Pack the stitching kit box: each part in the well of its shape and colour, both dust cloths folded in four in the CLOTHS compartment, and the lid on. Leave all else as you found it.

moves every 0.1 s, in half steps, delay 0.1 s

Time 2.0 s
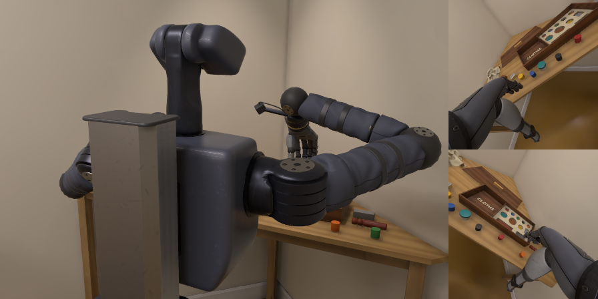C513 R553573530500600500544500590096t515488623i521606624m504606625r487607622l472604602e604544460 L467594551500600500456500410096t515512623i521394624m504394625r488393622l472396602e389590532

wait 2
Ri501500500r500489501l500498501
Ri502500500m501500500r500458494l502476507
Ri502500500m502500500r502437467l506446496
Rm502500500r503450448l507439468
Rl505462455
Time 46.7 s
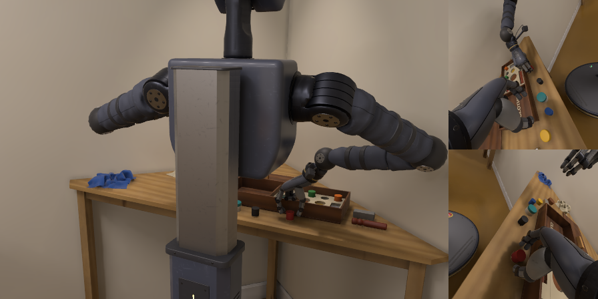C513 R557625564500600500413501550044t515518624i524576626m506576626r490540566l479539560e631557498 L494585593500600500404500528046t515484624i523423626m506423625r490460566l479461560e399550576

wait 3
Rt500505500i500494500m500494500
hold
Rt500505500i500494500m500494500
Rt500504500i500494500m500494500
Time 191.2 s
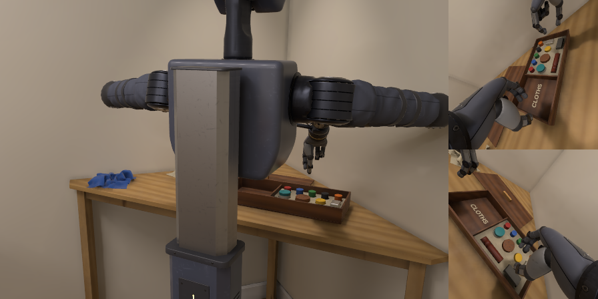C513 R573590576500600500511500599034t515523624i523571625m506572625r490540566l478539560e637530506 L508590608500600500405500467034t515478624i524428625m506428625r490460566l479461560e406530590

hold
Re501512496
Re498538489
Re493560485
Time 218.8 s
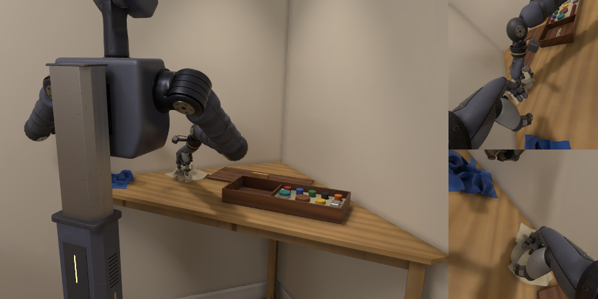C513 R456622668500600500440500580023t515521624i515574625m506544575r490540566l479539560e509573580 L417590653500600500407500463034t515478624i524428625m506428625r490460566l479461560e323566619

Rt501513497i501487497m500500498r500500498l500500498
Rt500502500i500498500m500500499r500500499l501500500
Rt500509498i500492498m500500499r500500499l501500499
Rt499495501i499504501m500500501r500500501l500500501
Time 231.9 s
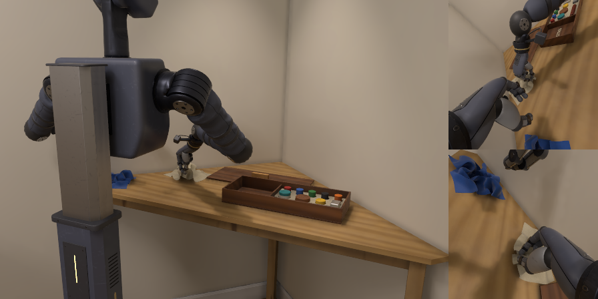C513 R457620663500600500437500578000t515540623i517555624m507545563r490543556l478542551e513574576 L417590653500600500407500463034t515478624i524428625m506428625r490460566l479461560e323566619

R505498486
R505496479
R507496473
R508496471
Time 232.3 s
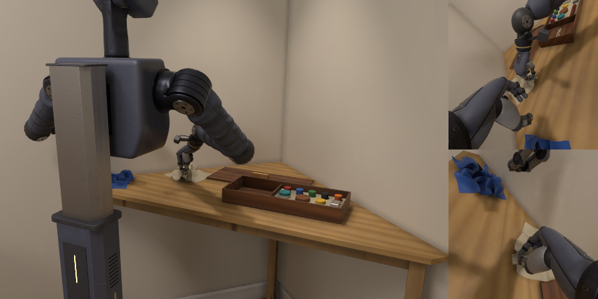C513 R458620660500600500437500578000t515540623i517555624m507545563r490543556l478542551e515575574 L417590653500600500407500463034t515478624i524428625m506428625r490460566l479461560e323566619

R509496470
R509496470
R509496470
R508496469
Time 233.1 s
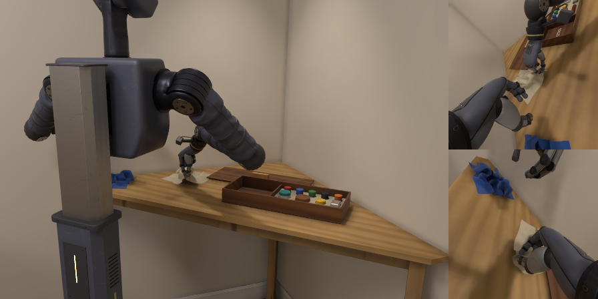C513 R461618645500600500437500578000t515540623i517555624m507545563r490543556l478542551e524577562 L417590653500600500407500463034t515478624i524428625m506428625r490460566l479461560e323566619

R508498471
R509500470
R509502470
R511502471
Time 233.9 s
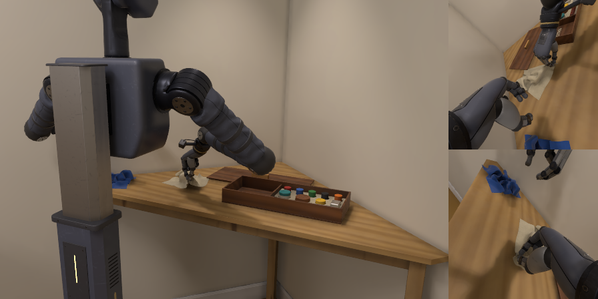C513 R466618632500600500437500578000t514540623i517555624m507545563r490543556l478542551e530577551 L417590653500600500407500463034t515478624i524428625m506428625r490460566l479461560e323566619

R511504471
R511504471
R510504473
R506504477
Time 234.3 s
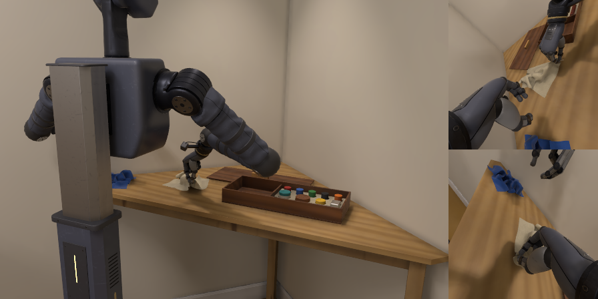C513 R468619627500600500437500578000t514540623i517555624m507545563r490543556l478542551e532577546 L417590653500600500407500463034t515478624i524428625m506428625r490460566l479461560e323566619

R506502485
R504502491
R501500496
hold
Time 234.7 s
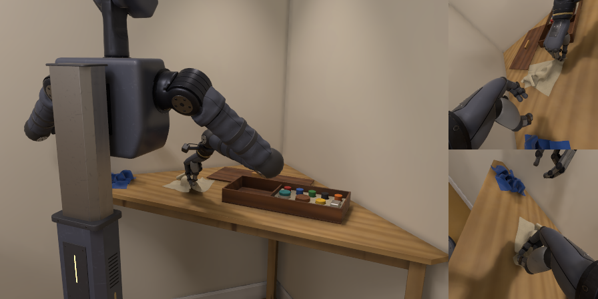C513 R469620623500600500437500578000t514540623i517555624m507545563r490543556l478542551e534576543 L417590653500600500407500463034t515478624i524428625m506428625r490460566l479461560e323566619

hold
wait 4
Lt500503501i500497501m500502499
Lt500512502i498487502m499515490
Lt500521502i495475501m499527471
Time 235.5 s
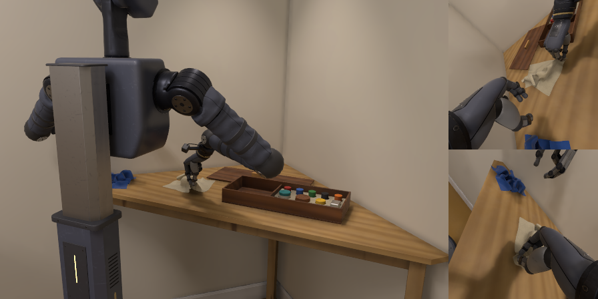C513 R469620623500600500437500578000t514540623i517555624m507545563r490543556l478542551e534576543 L417590653500600500407500463037t515480625i524426626m506430624r490460566l479461560e323566619

Lt500524500i495472498m500523459
Lt500522497i495483497m501511463
Lt500514497i496491497m501500481
Lm500500492
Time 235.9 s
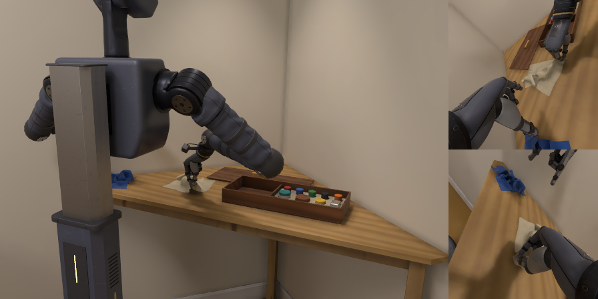C513 R469620623500600500437500578000t514540623i517555624m507545563r490543556l478542551e534576543 L417590653500600500407500463068t515509624i517397625m506456577r490460566l479461560e323566619

hold
Lm500501498
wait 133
L503502500500502500500t500499500i500501500
L508506499500506500500t500496501i500505501
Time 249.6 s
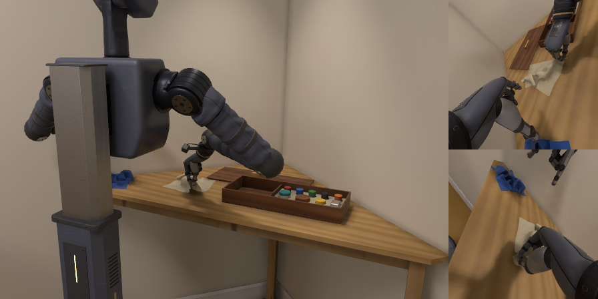C513 R469620623500600500437500578000t514540623i517555624m507545563r490543556l478542551e534576543 L417590653500600500407500463071t515512623i515395624m506456575r490460566l479461560e324566619

L517514497500510500500t500496501
L522520496500514500500t500493501i500508501
L528524495500520500500t500494501i500506501
L532526496500522500500t500490502i500510502m500500498r500500498l500499498
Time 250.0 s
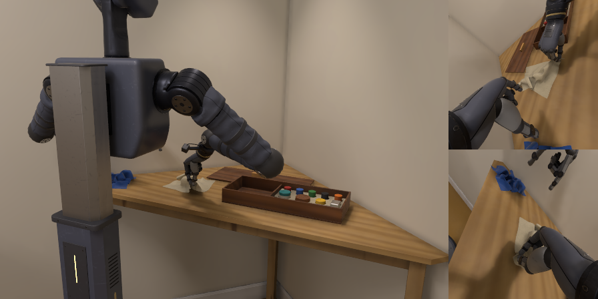C513 R469620623500600500437500578000t514540623i517555624m507545563r490543556l478542551e534576543 L422594652500600499404500474059t515504625i516404625m506456575r490460566l479461560e328569620

L533528494500522500500t500496500i500506500m500500499r499500500l501500500
L533528494500522500500t500493499i500508499m500500501
L533528494501522498500t500493499i500506499m500500501r500500501l500500501
L532528496501522498500t500491500i500506500
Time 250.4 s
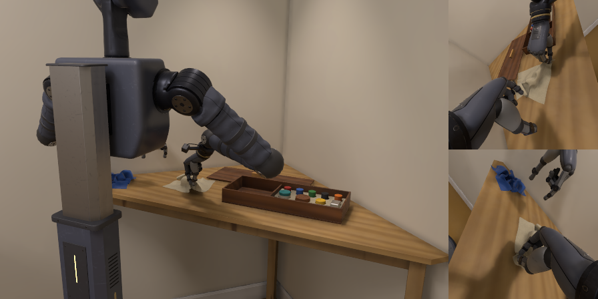C513 R469620623500600500437500578000t514540623i517555624m507545563r490543556l478542551e534576543 L430600651500600500400500490046t515496624i516414625m506456574r490460566l479461560e335572622

L533528494500522500500t500490500i500506500
L533528494500522500500i500509500
L531530495500522500500t500490500i500505500
L528530495500520500500t500491500i500508500
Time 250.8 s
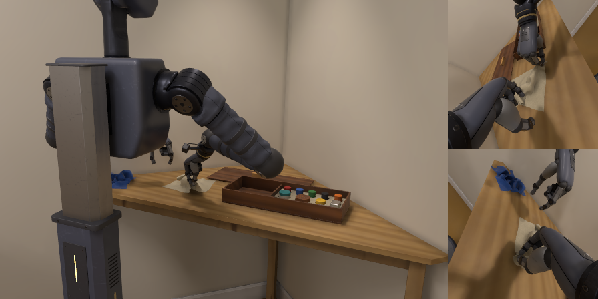C513 R469620623500600500437500578000t514540623i517555624m507545563r490543556l478542551e534576543 L437607650500600500400500508031t515485625i516422625m506456574r490460566l478461560e342575624

L525530496501518498500t500492500i500504500
L521534495501514498500t500497500i499504500
L518536496500508500500t500501500i499501500
L516538494t500496499i500506499m500500499r500500499l500500499
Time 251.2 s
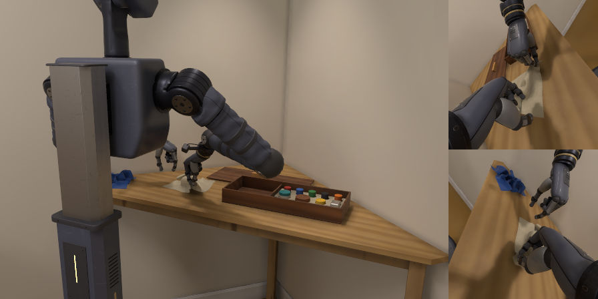C513 R469620623500600500437500578000t514540623i517555624m507545563r490543556l478542551e534576543 L441613649500600500402500518022t515478625i515427625m506456574r490460566l478461560e346577625

L511536495t500498500i500503500m501500500r500499500l501500500
L507532497t500495499i500504499m500500499r500500499
R500500500 L504522498t501490498i501509498m500500498r500500498l500500498
L502514497t500498500i500502500m499500500r500501500l500501500
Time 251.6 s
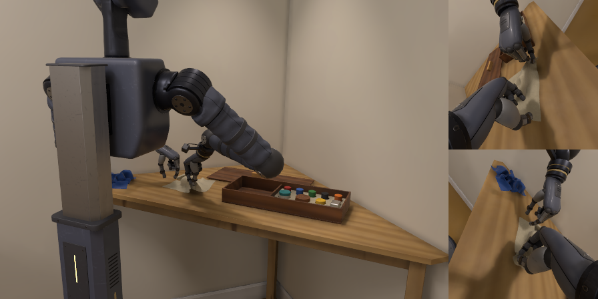C513 R469620623500600500437500578000t514540623i517555624m507545563r490543556l478542551e534576543 L444621648500600500402500518013t515473624i516433624m506457573r490460565l479461559e349580623

L501506498t500495499i500505499m500500499r500500499l500500499
Lt499506501i499495501m500500502r500500501l500500501
hold
Lr500500501
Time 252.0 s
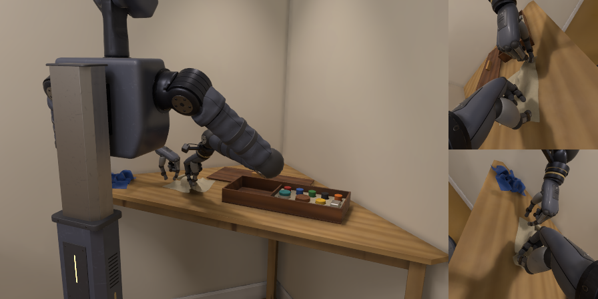C513 R469620623500600500437500578000t514540623i517555624m507545563r490543556l478542551e534576543 L444622648500600500402500518015t515474624i515432625m506457574r490460565l478461559e349580623

hold
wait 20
L500502500
R500502500 L500504500
R499506502 L500508500
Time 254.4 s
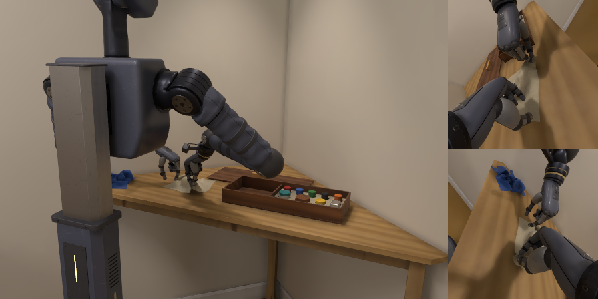C513 R469620623500600500437500578000t514540623i517555624m507545563r490543556l478542551e534576543 L444622648500600500402500518018t515476624i515430625m506457574r490460566l478461559e349580623

R496510502 L500510500
R496510502 L500512500
R496512502 L500514500
R496512502 L500514500
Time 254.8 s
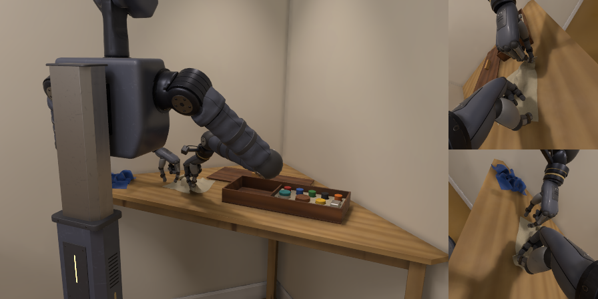C513 R468622624500600500437500578000t514540623i517555624m507545563r490543556l478542551e533577543 L444625648500600500402500518018t515476624i515430625m506457574r490460566l478461559e349581622

R496512502 L500514500
R498512503 L500512500
R498510503 L500512500
R497506500 L500508500
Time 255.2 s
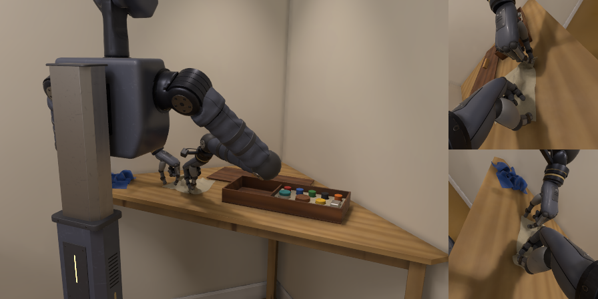C513 R468624624500600500437500578000t514540623i517555624m507545563r490543556l478542551e532578543 L444628648500600500402500518018t515476624i515430625m506457574r490460566l478461559e350582621

L500504500
R500502500
hold
R500500500
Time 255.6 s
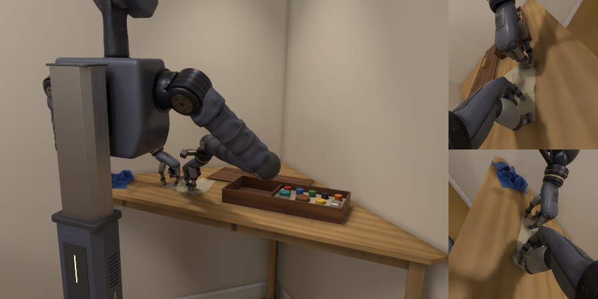C513 R467625624500600500437500578000t514540623i517555624m507545563r490543556l478542551e532579543 L444629648500600500402500518018t515476624i515430625m506457574r490460566l478461559e350582621

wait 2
L498502499
L498504499
L500506500
L500506500t500498500i500502500
L500506500t501493499i501505499m500500499
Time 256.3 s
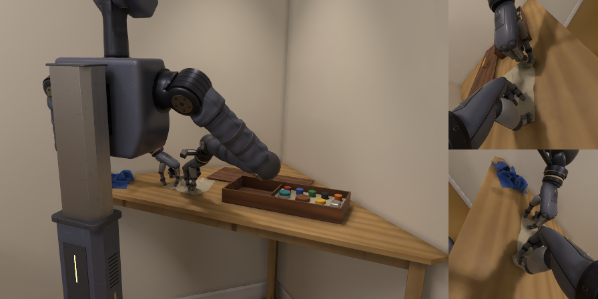C513 R467625624500600500437500578000t514540623i517555624m507545563r490543556l478542551e532579543 L444629648500600500402500518018t515476624i515431625m506457574r490460566l478461559e350582621

Lt502485497i502513497m500500497r500500497l501499498
Lt502478494i503519495
Lm500500497r500500497l501499497
Lt501489497i501510497m500500497r500500497
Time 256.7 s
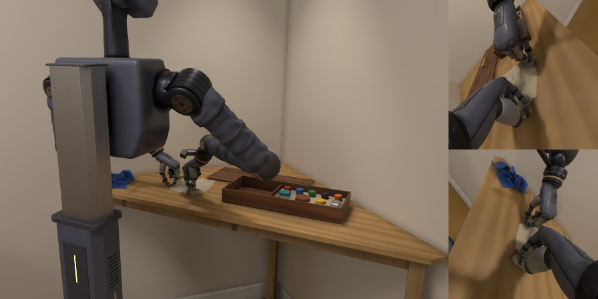C513 R467625624500600500437500578000t514540623i517555624m507545563r490543556l478542551e532579543 L444630648500600500402500518000t516460621i518445622m506457571r490460563l479460557e350582621

Lt500494499i500505499m500500497r500500497l500500498
L500504500t500497500i500502500m500500497r500500497l500500498
Lt500499501i500500501m500500497r500500497l500500498
Lt500501501i499499501m500500497l500499498
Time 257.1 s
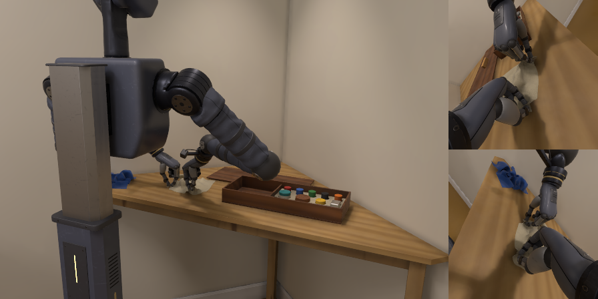C513 R467625624500600500437500578000t514540623i517555624m507545563r490543556l478542551e532579543 L444630648500600500402500518000t516460622i517445623m506456567r490460559l479460554e350582621

Lt500502501i499498501
Lt499504501i499497501m500500501r500500501l501500500
L497504500t499505502i499496502m500499504r500500503l501502503
Lt499507502i499495502m500500504r500501504l500501503
Lt499504502i499497502m500500507r500500506l500501506
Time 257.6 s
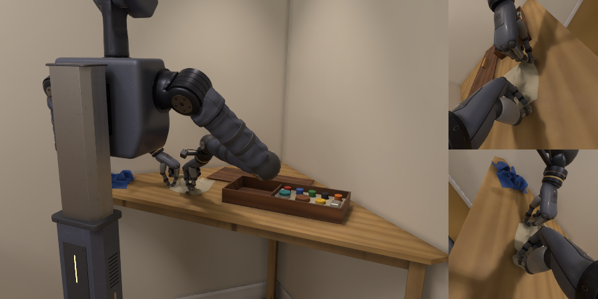C513 R467625624500600500437500578000t514540623i517555624m507545563r490543556l478542551e532579543 L444629648500600500402500518000t516461623i516444624m507456567r491460560l479460554e350582621

L500506500t500496499i500502499m500500505l500500504
Lt501488496i502510496m499500500r499498500l501500500
Lt501485495i502513495m500500497r500500497
L500504500t502487495r500500497l501500497
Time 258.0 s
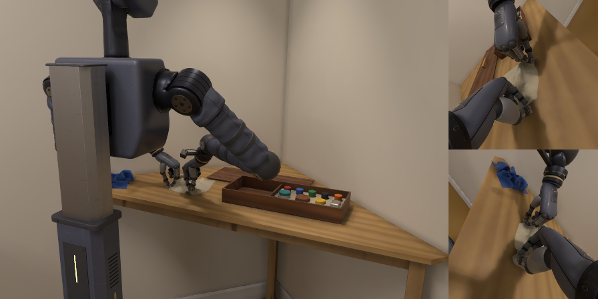C513 R467625624500600500437500578000t514540623i517555624m507545563r490543556l478542551e532579543 L444629648500600500402500518000t515460623i517445623m506456573r490460565l479461559e350582621

Lt502484494i503514494m500500497r500500497l500500498
Lm500500497r500500497l500500498
Li502514494m500500497l500500498
Lt501483493i501515493m500500497r500500497l500499498
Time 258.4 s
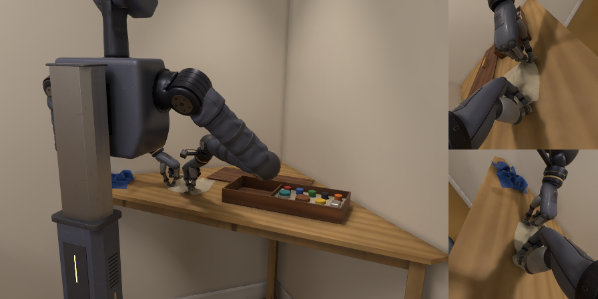C513 R467625624500600500437500578000t514540623i517555624m507545563r490543556l478542551e532579543 L444629648500600500402500518000t516460623i518446624m506456569r490460561l479460555e350582621

Lm500500497l500499498
Li503515494m500500497r500499498l500499498
Lm500500497l500499498
Lm500499498r499499499
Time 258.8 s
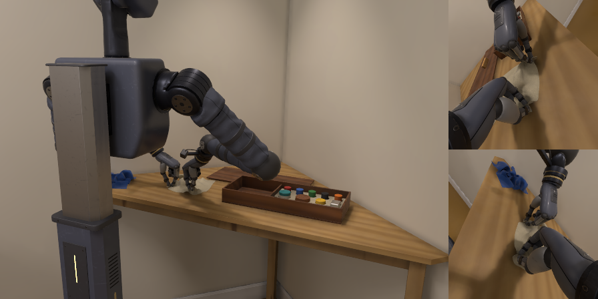C513 R467625624500600500437500578000t514540623i517555624m507545563r490543556l478542551e532579543 L444629648500600500402500518000t516460623i517446624m506456564r491460558l479459552e350582621

Lr499499499l500499499
hold
Lr500499499
Lr500498499
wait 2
R500498500 L498502499
R500496500 L498498499
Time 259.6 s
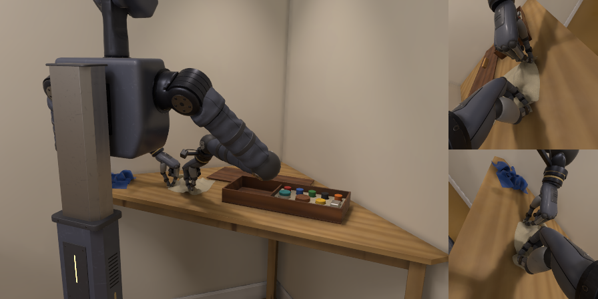C513 R467625624500600500437500578000t514540623i517555624m507545563r490543556l478542551e532579543 L444629648500600500402500518000t516460623i518446624m506455563r490457556l478458551e350582621

R500494500 L498490499i501516493
R500490500 L500480500
R500484503 L502472501
R504478505 L500468503502498501500
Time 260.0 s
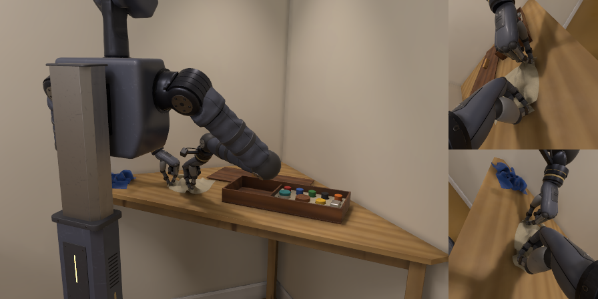C513 R467623624500600500437500578000t514540623i517555624m507545563r490543556l478542551e532578544 L444626648500600500402500518000t515460623i516446624m506455563r490457556l478458551e349581622

R507474507500496500500 L500466503
R507472510500494500500 L500466503500498500500
R508472513500492500500 L502468504498496499500
R508470513500492500500 L502468504500496500500
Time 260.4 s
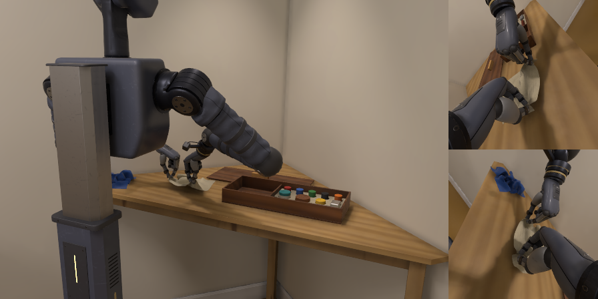C513 R469618626500600500435500576000t514540623i517555624m507545563r490543556l478542551e534576545 L444619649500600500401500517000t515460623i516446624m506455563r490457556l478458551e349580623

R511470513499494502500 L502468504
R511468513499494502500 L500466503500498500500
R510470514500492500500 L500468503500496500500
R510470514500492500500 L502468504500496500500
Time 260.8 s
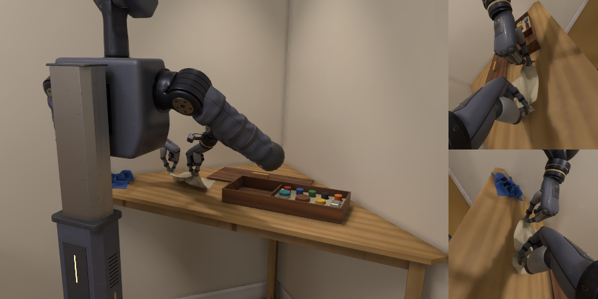C513 R471611629500600500431500572000t515540623i517555624m507545563r490543556l478542551e535573549 L444612649500600500401500514000t515460623i516446624m506455563r490457556l478458551e349578625

R510468514500492500500 L502468504499496502500
R509468511500492500500 L502468504
R509468511500494500500 L502466504500498500500
R509468511500494500500 L502466504500496500500
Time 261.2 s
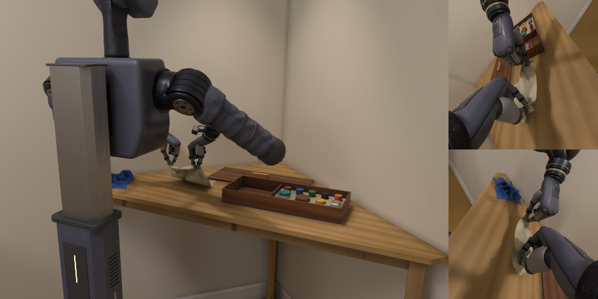C513 R473603632500600500426500568000t515540623i517555624m507545563r490543556l478542551e537568553 L445604650499600500401499511000t515460623i516446624m506455563r490457556l478458551e350575628

R507468510500494500500 L500468503
R506468509500496500500 L502466501500498500500
R504468508500498500500 L502466501
R504466505500498500500 L502466501500498500500
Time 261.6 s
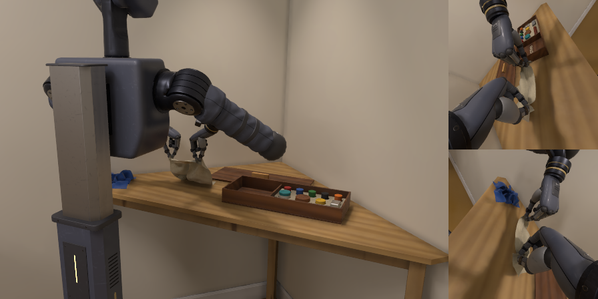C513 R475597634500600500424500565000t515540623i517555624m507545563r490543556l478542551e538566556 L445597651499600500400499509000t515460623i517446624m506455563r490457556l478458551e351574630

R503464502500498500500e508478513 L502464501
R503466502500498500500 L500466500500498500500
R502466504500498500500 L500466500500498500500
R502464504 L502464501500498500500
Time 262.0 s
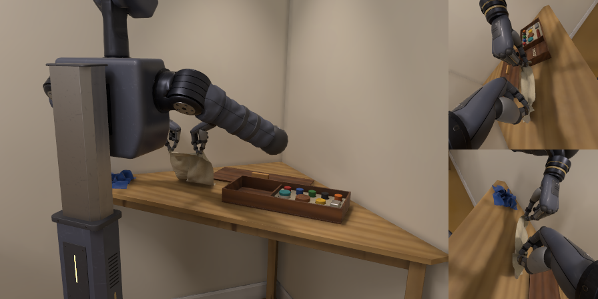C513 R475588635500600500423500564000t515540623i517555624m507545563r490543556l478542551e539561559 L445589651499600500400499508000t515460623i517446624m506455563r490457556l478458551e352570633

R502464504500498500500 L502464501500498500500
R502464504500498500500 L500466503
R503466502 L499466502500498500500
R504466505500498500500 L502464501
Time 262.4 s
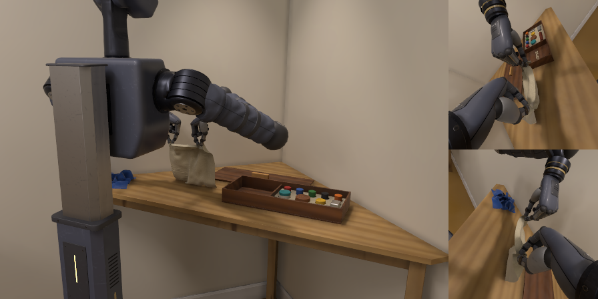C513 R476581636500600500422500563000t515540623i517555624m507545563r490543556l478542551e539559561 L445582652499600500400499507000t515460623i517446624m506455563r490457556l478458551e353568635

R502466504 L502466501500498500500
R503466502500498500500 L502466501
R502470501 L500470500
R502476501 L500476500
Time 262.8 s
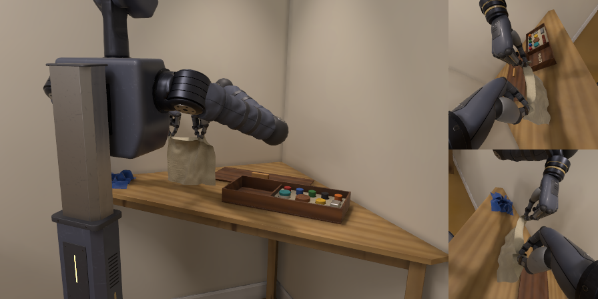C513 R477574637500600500422500562000t515540623i517555624m507545563r490543556l478542551e540555563 L446575652500600500400500505000t515460623i517446624m506455563r490457556l478458551e355565637

R500484503 L500486500500498500500
R500492503500498500500 L500492500
L500496500
L500498500
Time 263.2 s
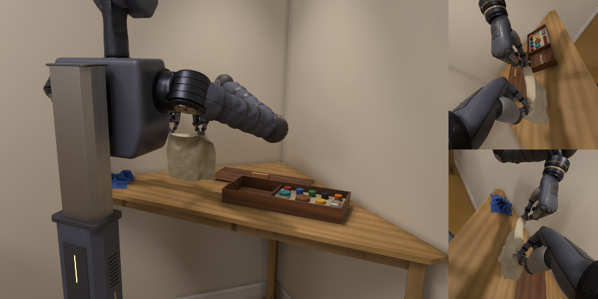C513 R477571637500600500421500561000t515540623i517555624m507545563r490543556l478542551e540553565 L446572652500600500400500504000t515460623i517446624m506455563r490457556l478458551e356564639

hold
hold
hold
hold
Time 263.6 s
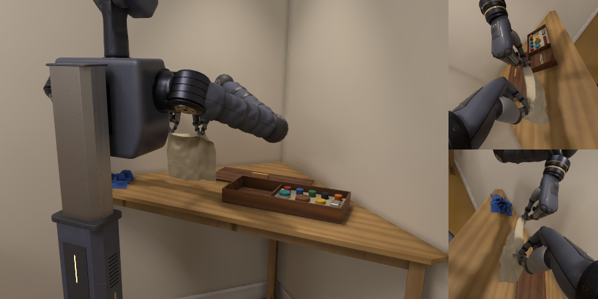C513 R477571637500600500421500561000t515540623i517555624m507545563r490543556l478542551e540553565 L446572652499600500400499504000t515460623i517446624m506455563r490457556l478458551e356563639

hold
hold
hold
hold
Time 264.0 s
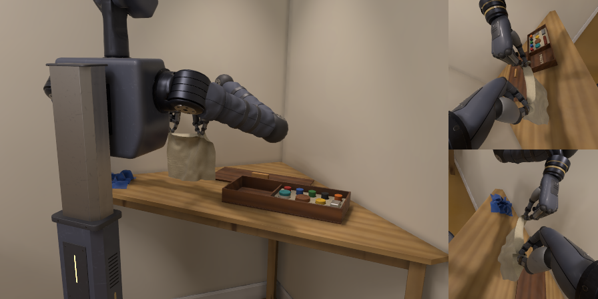C513 R477571637500600500421500561000t515540623i517555624m507545563r490543556l478542551e540553565 L446572652499600500400499504000t515460623i517446624m506455563r490457556l478458551e356563639

hold
hold
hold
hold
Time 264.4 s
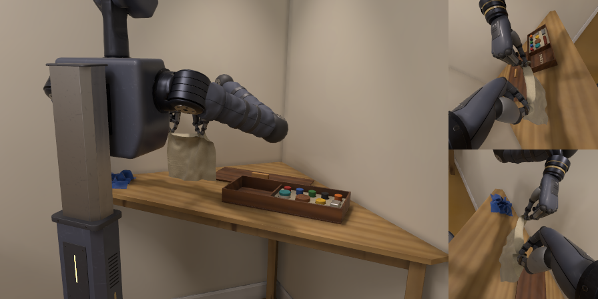C513 R477571637500600500421500561000t515540623i517555624m507545563r490543556l478542551e540553565 L446572652499600500400499504000t515460623i517446624m506455563r490457556l478458551e356563639

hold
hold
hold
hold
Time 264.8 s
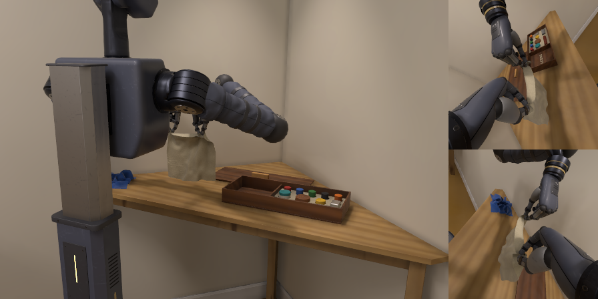C513 R477571637500600500421500561000t515540623i517555624m507545563r490543556l478542551e540553565 L446572652499600500400499504000t515460623i517446624m506455563r490457556l478458551e356563639

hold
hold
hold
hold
